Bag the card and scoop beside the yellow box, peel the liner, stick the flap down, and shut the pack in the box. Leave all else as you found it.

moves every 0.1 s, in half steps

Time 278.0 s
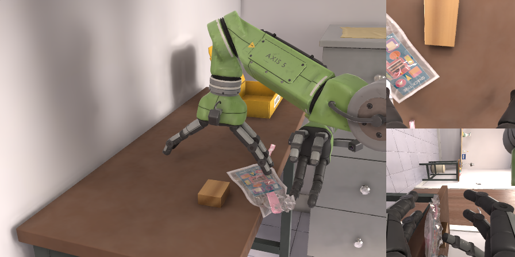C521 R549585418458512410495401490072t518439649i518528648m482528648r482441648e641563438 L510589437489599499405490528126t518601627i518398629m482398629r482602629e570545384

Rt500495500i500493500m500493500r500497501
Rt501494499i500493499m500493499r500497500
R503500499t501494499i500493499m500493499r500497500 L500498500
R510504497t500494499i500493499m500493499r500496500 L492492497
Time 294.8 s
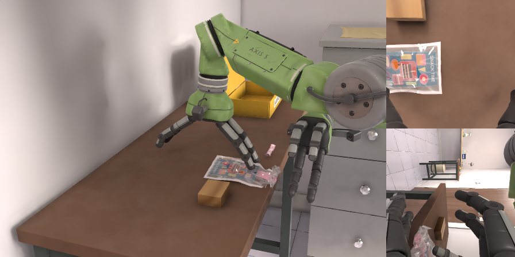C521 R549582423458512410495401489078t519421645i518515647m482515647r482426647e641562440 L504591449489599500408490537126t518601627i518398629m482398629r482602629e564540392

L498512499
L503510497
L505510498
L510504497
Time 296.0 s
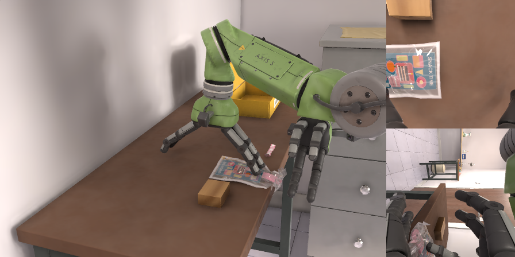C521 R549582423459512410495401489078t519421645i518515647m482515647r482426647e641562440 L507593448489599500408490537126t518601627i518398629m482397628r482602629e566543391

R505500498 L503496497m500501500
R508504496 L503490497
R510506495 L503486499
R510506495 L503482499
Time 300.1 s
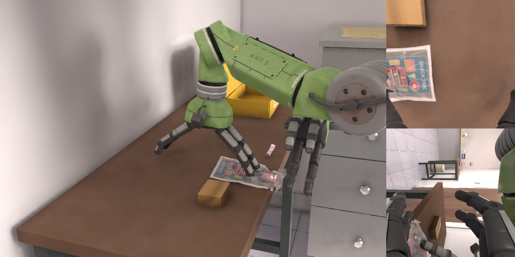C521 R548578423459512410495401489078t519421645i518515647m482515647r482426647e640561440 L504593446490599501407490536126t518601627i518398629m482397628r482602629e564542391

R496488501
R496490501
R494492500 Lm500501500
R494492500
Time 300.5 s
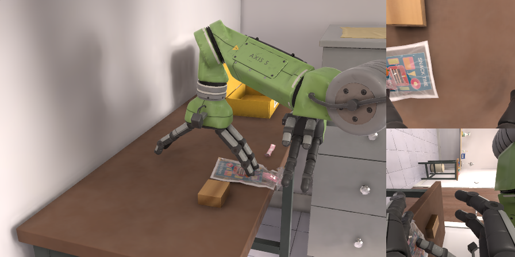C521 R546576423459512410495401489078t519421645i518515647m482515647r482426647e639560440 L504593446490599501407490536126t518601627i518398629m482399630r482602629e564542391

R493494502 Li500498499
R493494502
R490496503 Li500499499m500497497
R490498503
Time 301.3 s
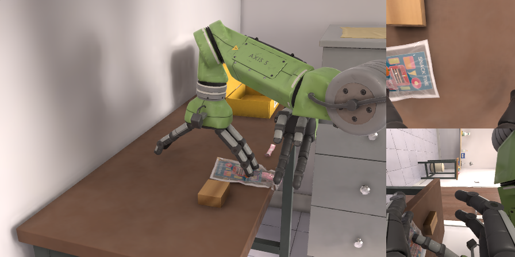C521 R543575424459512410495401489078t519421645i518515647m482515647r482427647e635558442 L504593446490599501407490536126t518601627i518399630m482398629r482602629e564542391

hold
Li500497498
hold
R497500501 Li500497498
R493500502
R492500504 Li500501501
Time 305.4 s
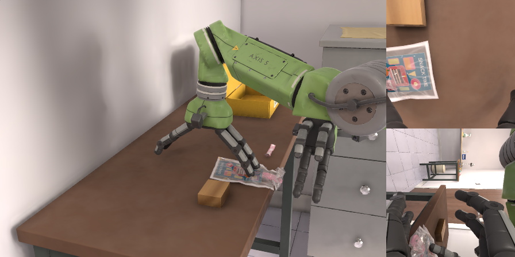C521 R552582422459512410495401489078t519421645i518515647m482515647r482427647e643563439 L504593446490599501407490536126t518601627i518398629m482396627r482602629e564542391

Li500499500m500501501
L503496499
L503492499i500499499m500501501
L503488499
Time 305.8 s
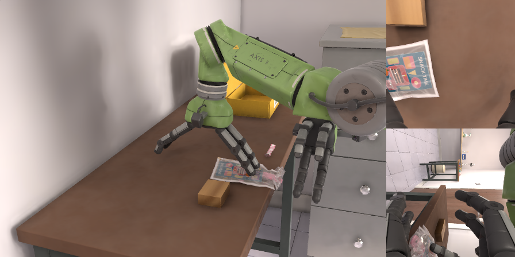C521 R552582422459512410495401489078t519421645i518515647m482515647r482427647e643563439 L504593446489599501407490536126t518601627i518397628m482397628r482602629e564542391

L503486499i500501500
L505482498
L508478494
L515476493
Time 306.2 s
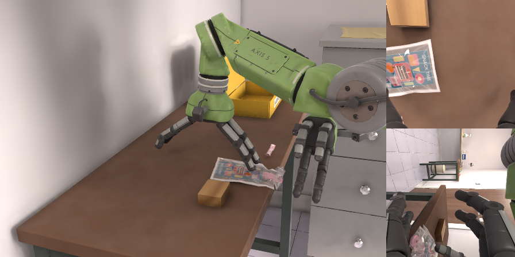C521 R552582422459512410495401489078t519421645i518515647m482515647r482427647e643563439 L505589446489599501407490536126t518601627i518399629m482397628r482602629e564541391

L520478490
L528486487500496500500
L536494483500494500500
L541500481498492499500
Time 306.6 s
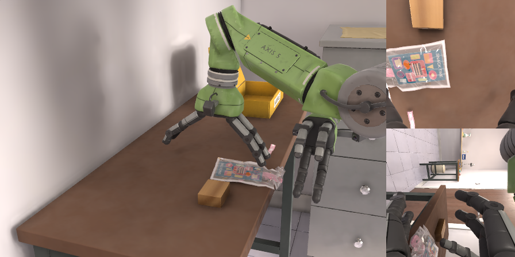C521 R552582422459512410495401489078t519421645i518515647m482515647r482427647e643563439 L510587444489599501407489534126t518601627i518399629m482397628r482602629e568543388

L541500481498492499500
L539502480500494500500
L539502480500494500500
L528500487
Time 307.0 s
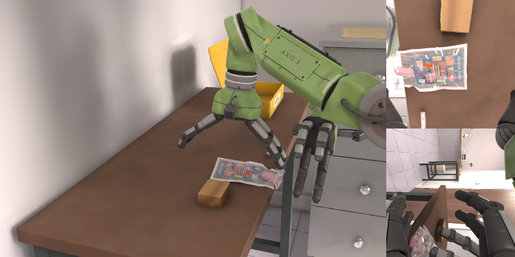C521 R552582422459512410495401489078t519421645i518515647m482515647r482427647e643563439 L518587439489599500405489529126t518601627i518399629m482397628r482602629e574546383

hold
hold
hold
L501500498
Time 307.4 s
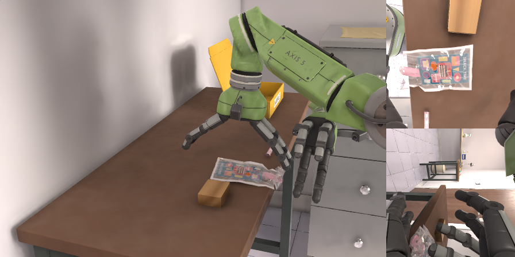C521 R552582422459512410495401489078t519421645i518515647m482515647r482427647e643563439 L520587439489599500405489529126t518601627i518399629m482397628r482602629e575546383

hold
hold
L501498496
hold
hold
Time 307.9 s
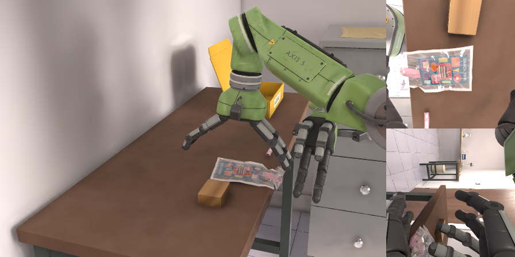C521 R552582422459512410495401489078t519421645i518515647m482515647r482427647e643563439 L520587439489599500405489529126t518601627i518399629m482397628r482602629e575546383

hold
R505496498 L483498507500502500500
R508494496 L461498514500506500500
R508492496 L449496518500508500500
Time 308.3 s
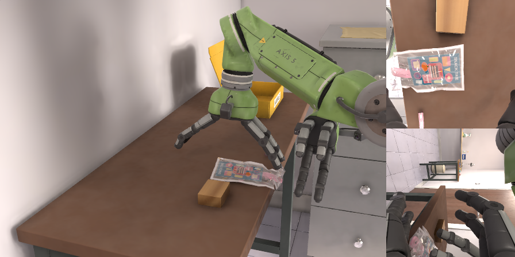C521 R553581422458512410495401489078t519421645i518515647m482515647r482427647e644563438 L514587441489599499406490532126t518601627i518399629m482397628r482602629e572545385

R508492496 L449498518500508500500
R510492495 L449498518502508501500
R510494497 L452498517502506501500
R507494498 L459502513501504503500
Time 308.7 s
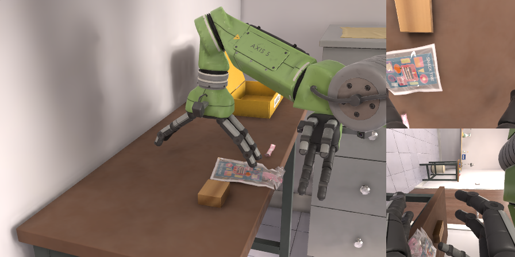C521 R554580422458512410495401489078t519421645i518515647m482515647r482427647e645563437 L504587445490599500407491536126t518601627i518399629m482397628r482602629e564540390

L466508511501502503500
L474514508
R501500498 L482512504
L491514501
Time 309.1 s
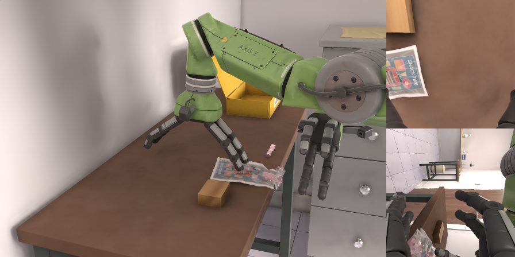C521 R554580422458512410495401489078t519421645i518515647m482515647r482427647e646563437 L499590446489599500407490537126t518601627i518399629m482397628r482602629e560538392

L498512499
L503510499
L505510498m500501500
L510506497
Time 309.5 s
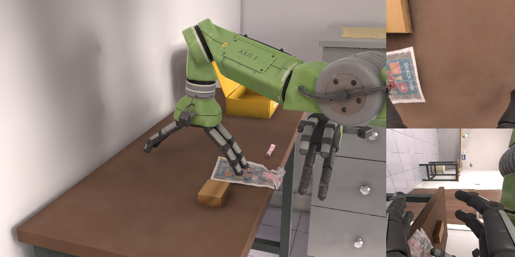C521 R554580421459512410495401489078t519421645i518515647m482515647r482427647e645563437 L499593446489599500408490537126t518601627i518399629m482398629r482602629e560539392

L513502498
L516500497
L516500497
Lm500497498
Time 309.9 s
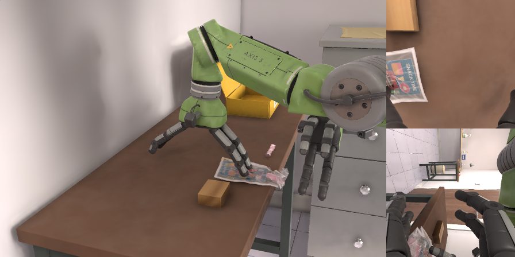C521 R554580421459512410495401489078t519421645i518515647m482515647r482427647e645563437 L501593446489599500407490537126t518601627i518399629m482400630r482602629e562540391

hold
Lm500497498
Lm500499499
Lm500501500
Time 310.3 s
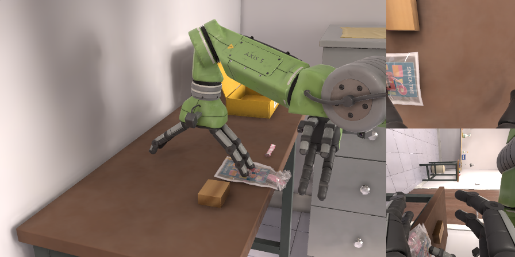C521 R554580421459512410495401489078t519421645i518515647m482515647r482427647e645563437 L501593446489599500408490537126t518601627i518399629m482396628r482602629e562541391

Lm500501501
L503496499
hold
hold
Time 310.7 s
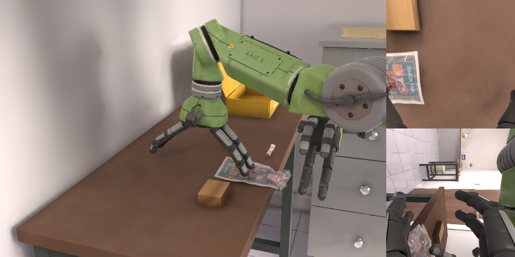C521 R554580421459512410495401489078t519421645i518515647m482515647r482427647e645563437 L502593446489599500407490537126t518601627i518399629m482397628r482602629e562540391

hold
R503506499 L504498499
R505512498 L508498496
R505516498 L510498495
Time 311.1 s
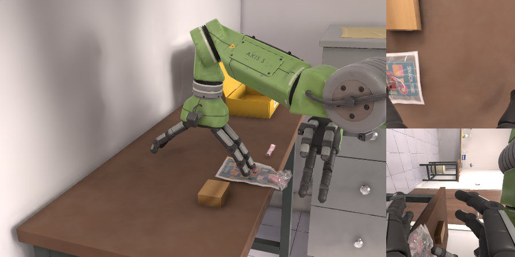C521 R555582421459512410495401489078t519421645i518515647m482515647r482427647e646563437 L502593446489599501407490536126t518601627i518399629m482397628r482602629e563541391

R505518498 L510498495
R505518498 L510498497
R505516498 L510498497
R505516498
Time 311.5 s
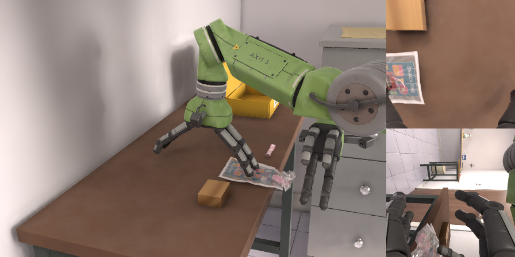C521 R555585421459512410495401489078t519421645i518515647m482515647r482427647e646564437 L504593445489599501408490537126t518601627i518399629m482397628r482602629e564542390

R505516498
hold
hold
hold
hold
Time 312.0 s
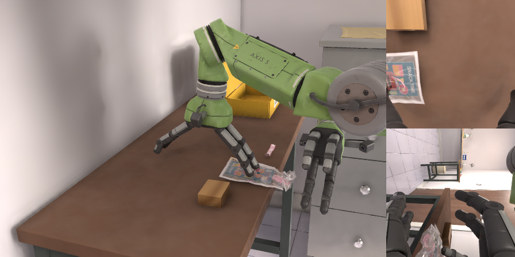C521 R556587421459512410495401489078t519421645i518515647m482515647r482427647e646565437 L504593445489599501408490537126t518601627i518399629m482397628r482602629e564542390

R503500499 L496498501
R500500500 L490498505
R497496501 L485498505
R492492504 L485500505
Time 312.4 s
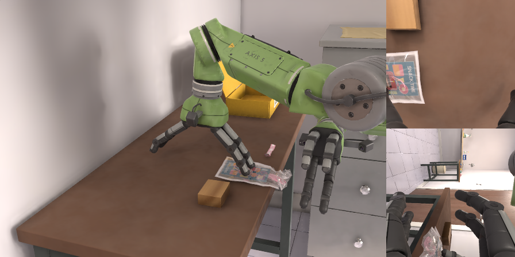C521 R555587421459512410495401489078t519421645i518515647m482515647r482427647e646564437 L501593446489599500408490537126t518601627i518399629m482397628r482602629e562540391

R492490504 L485500505
R492490504 L487498506
R492490504 L488498504
R490488503 L490498505
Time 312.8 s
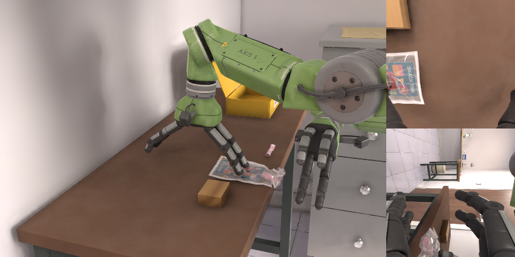C521 R553585422459512410495401489078t519421645i518515647m482515647r482427647e644564438 L498593448489599500408490537126t518601627i518399629m482397628r482602629e560538393

R490488503 L488496504
R492490504 L488500504
R492492504 L488498504
R492490504 L490498505
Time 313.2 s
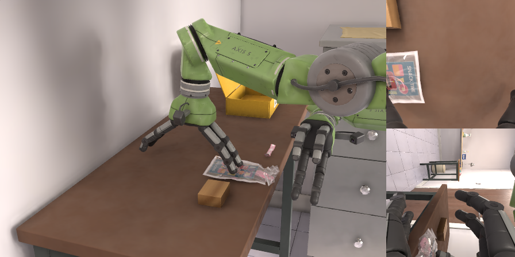C521 R551583423459512410495401489078t519421645i518515647m482515647r482427647e642563439 L496592449489599500408490537126t518601627i518399629m482397628r482602629e558536394

R490490503 L490498505
R492490504 L490498505
R495494502
hold
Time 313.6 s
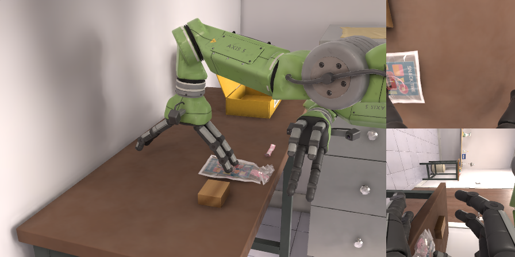C521 R549582424459512410495401489078t519421645i518515647m482515647r482427647e640562440 L494593450489599500407490537126t518601627i518399629m482397628r482602629e556534396

hold
hold
R498488499
R495478502
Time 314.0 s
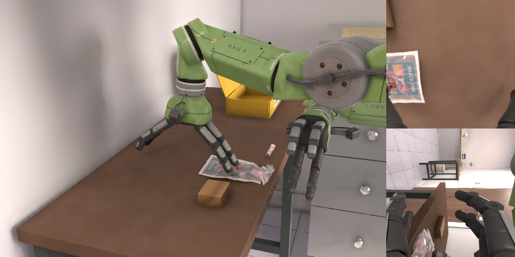C521 R549581424459512410495401489078t519421645i518515647m482515647r482427647e640562440 L494592450489599501408490537126t518601627i518399629m482397628r482602629e556534396

R492472504
R490474503
R489476502
R485480505
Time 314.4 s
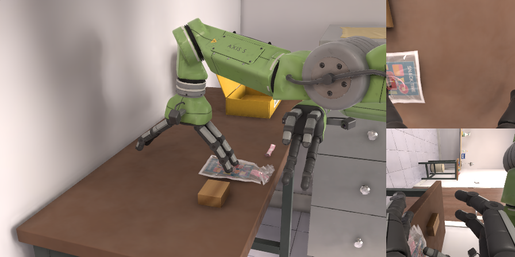C521 R547576425459512410495401489078t519421645i518515647m482515647r482427647e638560441 L494593450489599501408490537126t518601627i518399629m482397628r482602629e556534396

R483482507
R482486509
R483492507
R483494507
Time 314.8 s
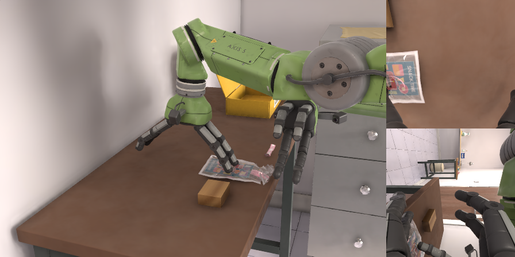C521 R542573427459512410495401489078t519421645i518515647m482515647r482427647e635558443 L494593450489599501408490537126t518601627i518399629m482397628r482602629e556534396

R485500505 Lm500501500
R488506504
R493508502
R497506501
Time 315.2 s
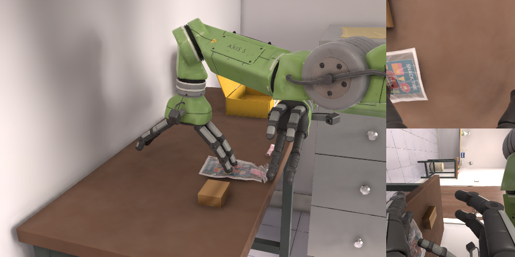C521 R540575428459512410495401489078t519421645i518515647m482515647r482427647e632557445 L494592450489599501408490537126t518601627i518399629m482400630r482602629e556534396

R502506501
R503506499 Lm500497498
R503508499
R501508498
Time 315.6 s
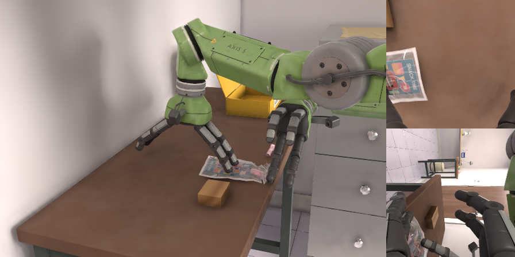C521 R540576428459512410495401489078t519421645i518515647m482515647r482427647e632557445 L494593450489599500407490537126t518601627i518399629m482397628r482602629e556534396

hold
R503500499 Lm500501501
Rr500499500
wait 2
R503502499r500498499
R504504499r500497499
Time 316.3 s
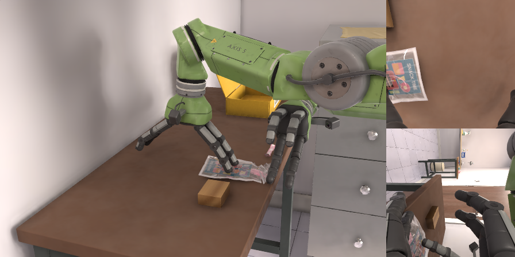C521 R540577428459512410495401489078t519421645i518515647m482515647r482427647e631557445 L494593450489599501408490537126t518601627i518399629m482397628r482602629e556534396

Rr500496498
Rr500494497
R503502499r500494497
Rr500492497
Rr500490496
hold
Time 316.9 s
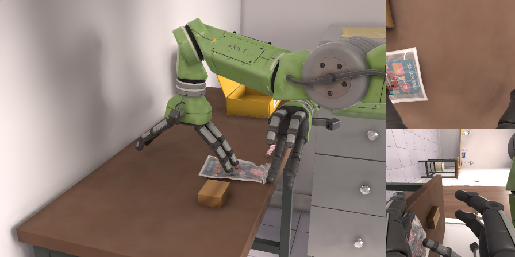C521 R540577428458512410496401489078t519421645i518515647m482515647r482428647e632557445 L494593450489599501408490537126t518601627i518399629m482397628r482602629e556534396

hold
L498498499
L496498501
L495498502
L495500502
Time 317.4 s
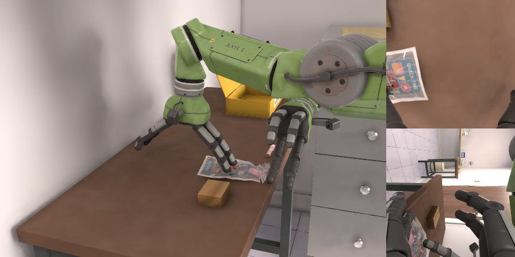C521 R540577428458512410495401489078t519421645i518515647m482515647r482428647e632557445 L493592450489599500408490537126t518601627i518399629m482397628r482602629e555533396

L495500502
L495498502
L496498501
L496498501
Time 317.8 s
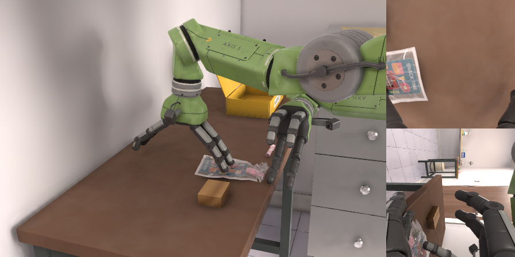C521 R540577428458512410495401489078t519421645i518515647m482515647r482428648e632557445 L491593451489599500407490537126t518601627i518399629m482397628r482602629e554531397

hold
hold
hold
R503498499
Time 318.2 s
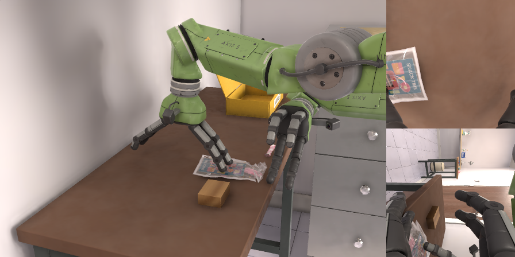C521 R540577428458512410495401489078t519421645i518515647m482515647r482428647e632557445 L491593451489599501408490537126t518601627i518399629m482397628r482602629e554531397

R503494499
R503492499r500490496
R504490499r500491496
R510488497
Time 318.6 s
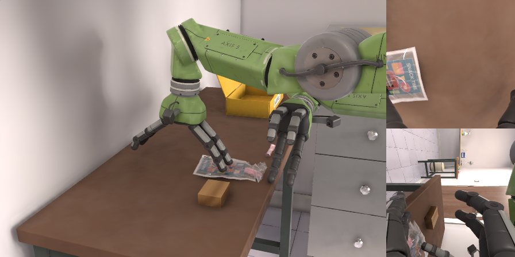C521 R540576428459512410495401489078t519421645i518515647m482515647r482422645e632557445 L491593451489599500407490537126t518601627i518399629m482397628r482602629e554531397

R515488495r500497498 Lm500501500
R520494492r500501500
R525504490r500505502
R527510488r500505503
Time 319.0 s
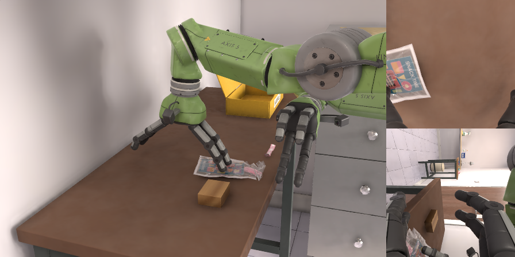C521 R545576426458512410495401489077t519421645i518515647m482515647r482423645e636559443 L491593451489599501407490537126t518601627i518399629m482400630r482602629e554531397

R525514490r500504502
R517510493 Lm500498498
Lm500497498
hold
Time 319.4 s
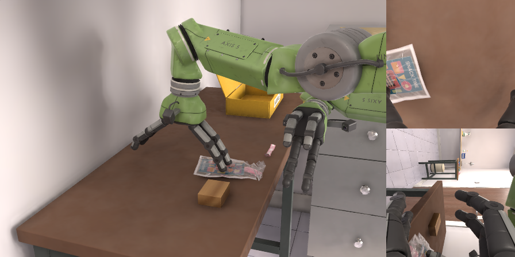C521 R547577425458512410495401489078t519421645i518515647m482515647r482426647e639560441 L491593451489599500407490537126t518601627i518399629m482398629r482602629e554531397

Lm500497498
Lm500500499
Lm500501501
Rt500505501i500513501m500513501r500509501
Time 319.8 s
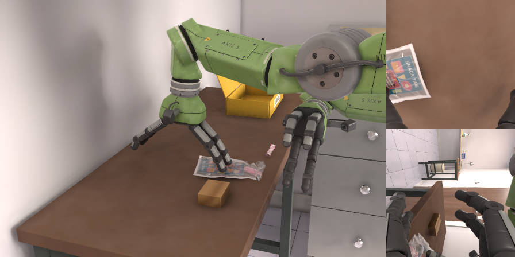C521 R547577425459512410495401489078t519421646i518515647m482515647r482426647e639560441 L491593451489599501408490537126t518601627i518399629m482398628r482602629e554531397

R499484497t500514501i500547500m500546500r500513500
R496468494t500509500i500550499m500550499r500505499
R497468497501508496500t500500499i500543498m500543498r500494499
R500482500503518491500t500495500i500524497m500524497r500489499
